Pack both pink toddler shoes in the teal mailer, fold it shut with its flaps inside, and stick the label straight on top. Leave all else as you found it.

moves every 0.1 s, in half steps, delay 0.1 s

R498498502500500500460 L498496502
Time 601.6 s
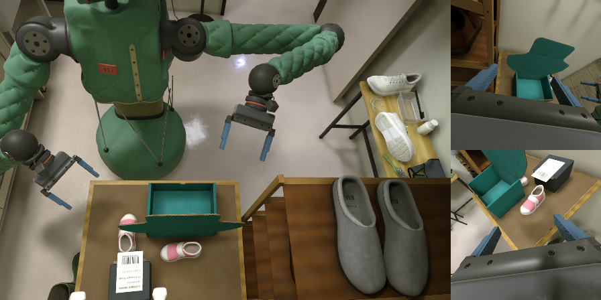C564 R427744316570560462448505415110e311806361 L542696334479546414402485516110e631709471

R499498496500498502500
R500500488501496504500
R503500472503490509500
R508502455506482513500
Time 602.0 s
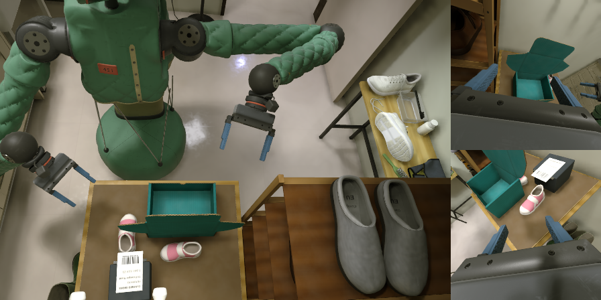C564 R428744313569563465451505413070e312804359 L542695334479546414402485515110e631709471

R515502436509474518500
R522502419512466522500e540446422
R529500414514460525500e556440412
R535498413516458527500e569434408
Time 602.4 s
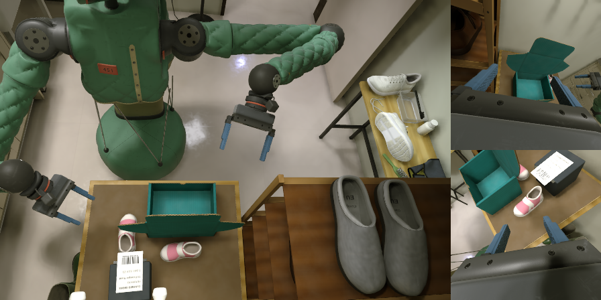C564 R433746297564575486472507404070e319793344 L542696334479547414402485515110e631710471

R541496416518456527500e581430408
R547492419518456525500e593426411
R550490421518460523500e598424417
R550486423518464525500e600418424
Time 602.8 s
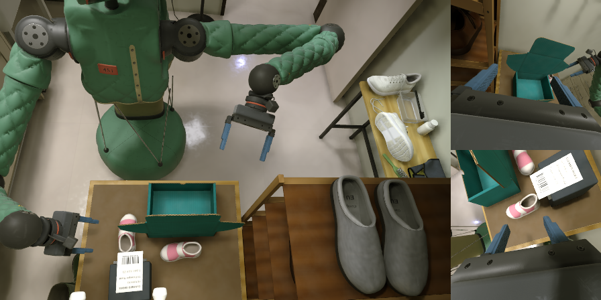C564 R442745279549586516501518402070e336778325 L542696334479547414402485515110e631709471

R553486430516468525500e583400429
R558486437514472523500e560376433
R563492454509482516500e537374448
R574496472504490511500e535384459
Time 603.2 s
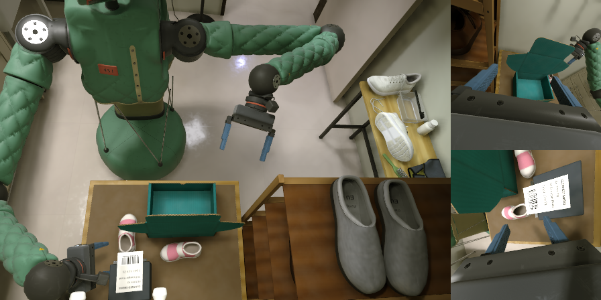C564 R455743265529589534517530406070e349754312 L542696334479547414402485515110e631709471

R587506491501496506500e540400468
R599514505e541414477
R603518512e556438481
R605518514
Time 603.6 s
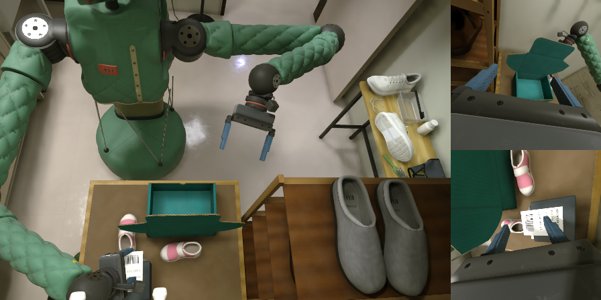C564 R475746265525590536518532407070e358735307 L542695334479546414402485515110e631709471

R595518514
R579514512
R556508508
R535502506
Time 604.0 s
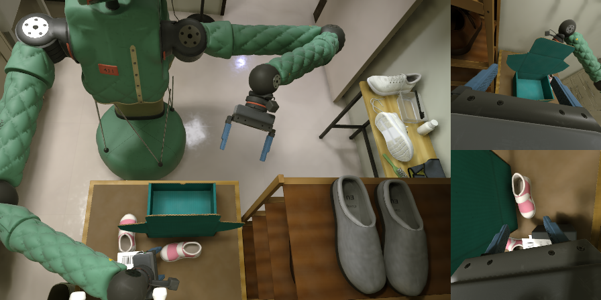C564 R492749266526590535518532407070e371735305 L542696334479546414402485516110e631709471

R517500505
hold
R500498502
hold
hold
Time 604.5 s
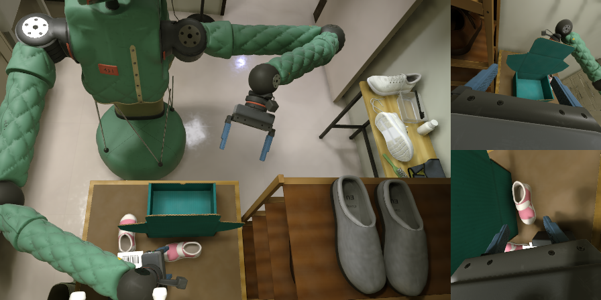C564 R495750267526590535518531407070e373735305 L542696334479546414402485516110e631709471

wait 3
R495494503
hold
R495494503
hold
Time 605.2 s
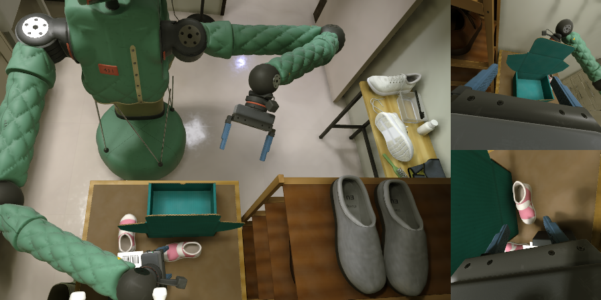C564 R494749267526590535518531407070e373735305 L542695334479546414402485516110e631709471

R498496502
hold
R499500504
R501508506500502500500
R506522511
R511540518502504502500
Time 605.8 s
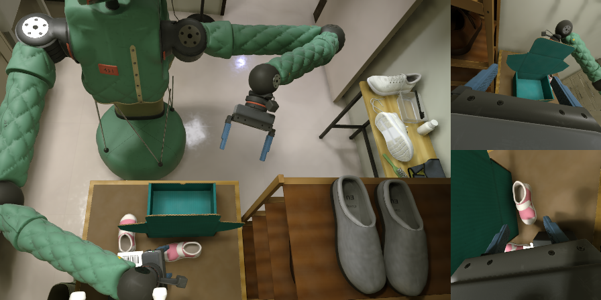C564 R495752268526590535517531407070e373736305 L542695334479546414402485516110e631709471

R516556525504504503500
R517566529504504503500
R517566529502504502500
R518560527502504502500
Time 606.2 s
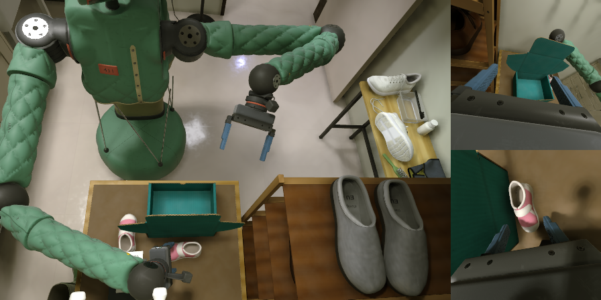C564 R499765273526590536514534407070e373743307 L542696334479546414402485516110e631709471

R516552525
R513542520500502500500
R507530516
R503516509
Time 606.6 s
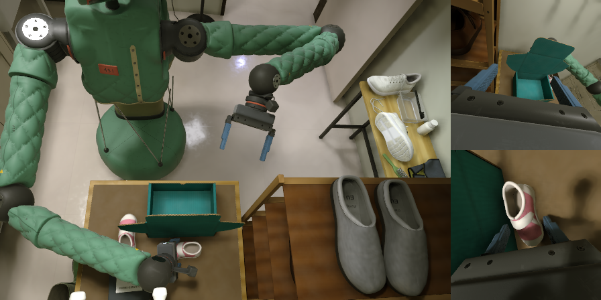C564 R502775277525590536512534407070e374749308 L542696334479546414402485516110e631709471

R501506504
R499502504
hold
hold
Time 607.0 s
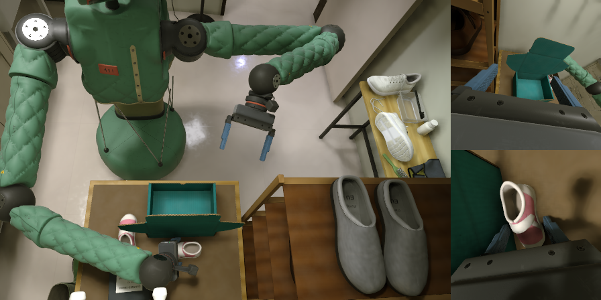C564 R502776278525590536512534407070e374750308 L542696334479546414402485516110e631709471

R500496500500500500460
R500496500500500500460
R498498502500500500460
R498498502500500500460
R495502503500500500490
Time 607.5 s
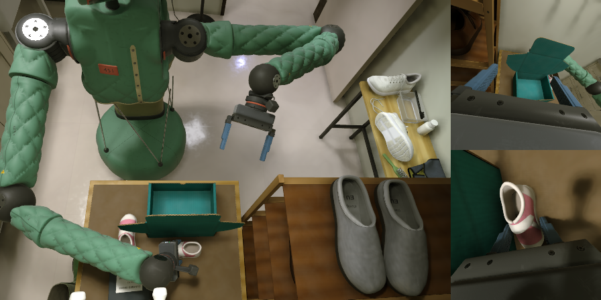C564 R502775278526590536512534407048e374749308 L542695334479546414402485516110e631709471

R498504502502500500490
R498502502502500500490
R500502502500500500490
R500502502500500500490
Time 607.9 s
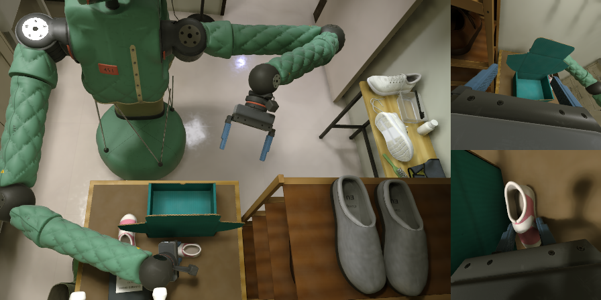C564 R502775278525590536512534407043e375749308 L542696334479546414402485516110e631710471

R498502502500500500490
hold
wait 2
R496494499 L494486499496502501500
R493482495 L490472496491502503500
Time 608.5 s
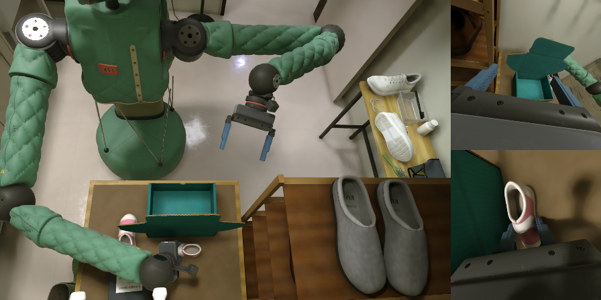C564 R502775278525590536512534407042e374749308 L542695334479546414402485516110e631710471

R486460485 L485450493485504505500
R481436479 L479426490476506508500
R475416471 L474402487470508511500
R471404467 L468386484463510512500
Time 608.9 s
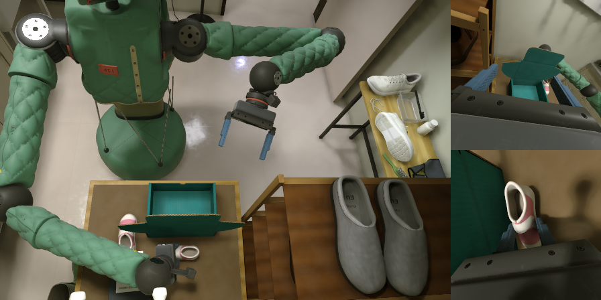C564 R500767274525590536512534407042e373743307 L539684331474534409404483521110e631712466

R465400468500504500500 L466378484461512514500
R460404475500506500500 L468376488461514516500
R448406485500512500500 L466374496459514515500
R438410497500518498500 L467374504459514515500
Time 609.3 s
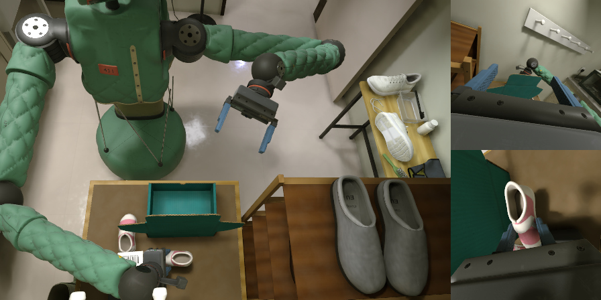C564 R492747267526590535509534406042e369732305 L533660328464506407408480534110e632717453

R429418510500524498500 L467374513459516513500
R422422519500528500500 L468372521459518513500
R419422522500530500500 L469374527459518513500
R419422524500530500500 L468376533457520513500
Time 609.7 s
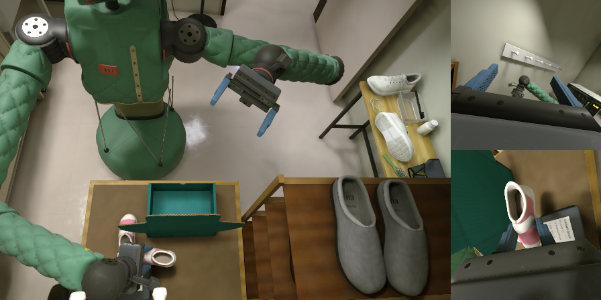C564 R477731270533590529492534406042e352727307 L526634331454476414415484550110e631722437

R421426525502530500500e435488513 L468382541458520511500
R420426527502530500500e434484515 L469384549458522509500
R429436536500530500500 L465388559456524507500
R439444548500530500500 L464390567454526506500
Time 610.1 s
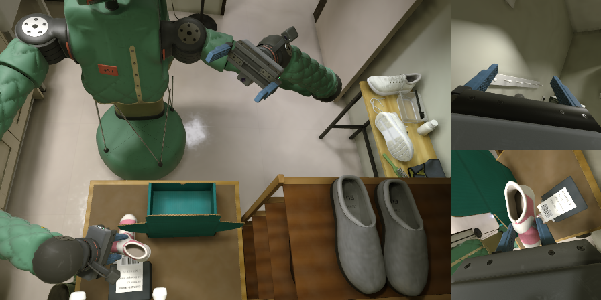C564 R461716275538590522472534410042e335722310 L520610340445450433424495565110e627724420

R458464566500530500500 L461400574455526502500
R470474580500530500500 L460410578456528498500
R482486582500526500500 L459430574460526495500
R490492580502522498500 L464446567466522494500
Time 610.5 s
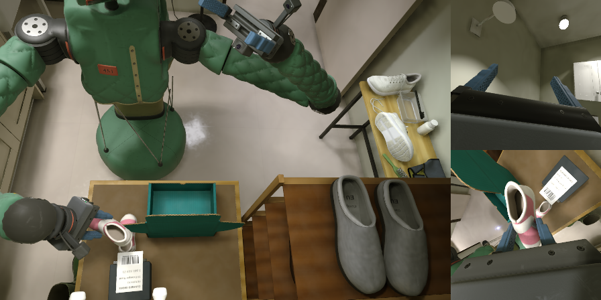C564 R453709289542590512453533419042e324720315 L513591355435433463438517577110e624717411

R495498574502520498500 L465460559469520493500
R496500572500520500500 L462470556469520489500e508434534
R496500570500520500500 L456482553471518483500e503436527
R503502567500520500500 L452492555471518479500e498446512
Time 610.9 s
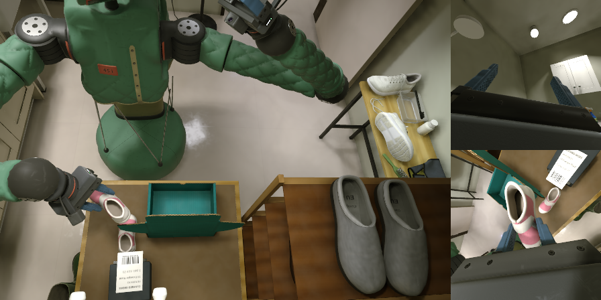C564 R452709304544590506441534427042e318719317 L505583366427432488452538579110e625704417

R517512564500524500500 L444506551469518470500e494448501
R535524555500528500500 L438528544468518462500e492448499
R559536537502530498500 L435552525471514454500e493448503
R576546519500530498500 L438572507476508449500e491448505
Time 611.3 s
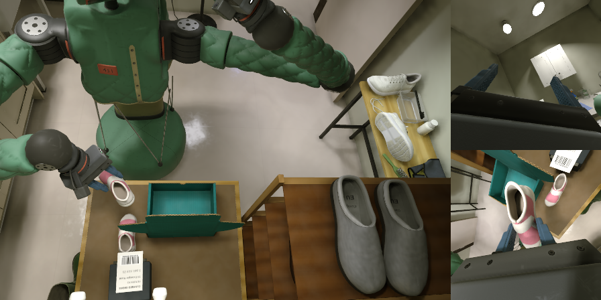C564 R458713316544590498428534439042e322718315 L494587376414451512473564572110e624692418

R586552507500530500500 L447586487485502447500e493456507
R589556503500530500500 L458596472491498446500e493464505
R589556499500530500500 L470602460495492446500e497474508
R591556500498532500500 L480608452499488449500e496478510
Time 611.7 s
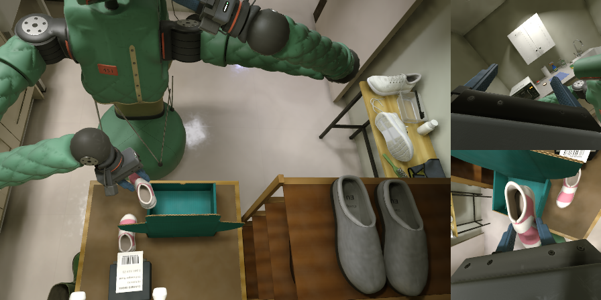C564 R476725317542590489417534457042e338719309 L485606372402487517501576565110e623684420

R591556500498532500500 L495610446502486452500e500486512
R591556502498530500500 L506608444506484454500e500488512
R589556499498530498500 L516604444508482457500e502494511
R585554499498530498500 L521600447509482459500e503498509
